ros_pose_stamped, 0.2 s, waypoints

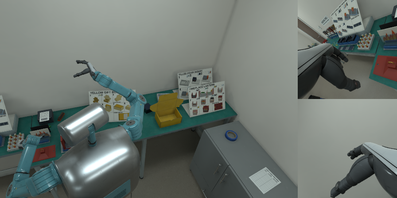R 559 -177 699, 63 76 -15, 76 -57 30, 96, tips 15 -12 123, 21 106 124, 4 106 125. L 521 286 228, 8 6 -99, -82 -56 -11, 44, tips 15 -6 125, 15 -87 126, 6 -44 74. Base. Camera -561 192 1472, 54 -50 -68, -63 -77 6
right_pose: {position: {x: 0.5586, y: -0.1765, z: 0.6993}, orientation: {x: -0.630, y: -0.424, z: -0.624, w: 0.183}}
right_gripper: {position: 0.0960}
right_thumb: {thumb_x: 0.0150, thumb_y: -0.0119, thumb_z: 0.1231}
right_index: {index_x: 0.0212, index_y: 0.1056, index_z: 0.1243}
right_middle: {middle_x: 0.0040, middle_y: 0.1061, middle_z: 0.1253}
left_pose: {position: {x: 0.5210, y: 0.2862, z: 0.2284}, orientation: {x: -0.882, y: 0.469, z: -0.022, w: 0.048}}
left_gripper: {position: 0.0441}
left_thumb: {thumb_x: 0.0154, thumb_y: -0.0065, thumb_z: 0.1246}
left_index: {index_x: 0.0155, index_y: -0.0872, index_z: 0.1256}
left_middle: {middle_x: 0.0062, middle_y: -0.0438, middle_z: 0.0742}
base: {forward: 0.0000, left: 0.0000, turn_left: 0.000}

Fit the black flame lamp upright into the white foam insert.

right_pose: {position: {x: 0.5588, y: -0.1765, z: 0.6991}, orientation: {x: -0.630, y: -0.424, z: -0.624, w: 0.183}}
left_pose: {position: {x: 0.5141, y: 0.2935, z: 0.1982}, orientation: {x: -0.875, y: 0.479, z: 0.028, w: 0.064}}
left_gripper: {position: 0.0438}
left_thumb: {thumb_x: 0.0153, thumb_y: -0.0067, thumb_z: 0.1243}
left_index: {index_x: 0.0156, index_y: -0.0872, index_z: 0.1255}
left_middle: {middle_x: 0.0063, middle_y: -0.0439, middle_z: 0.0742}
